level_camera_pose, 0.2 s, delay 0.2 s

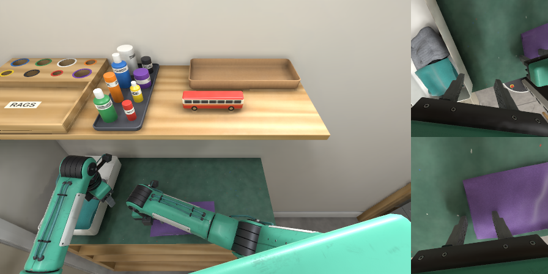R -203 832 281, 4 100 -1, 100 -4 2, 49. L -370 702 315, -1 100 -1, 87 0 -50, 60. Base. Camera 1690, 0 75 66, 100 0 0
R449708320504600499600496502049 L407675329499600499587500450060 B500500500

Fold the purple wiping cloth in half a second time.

R450709320504600499600496502049 L408675329499600499587500450060
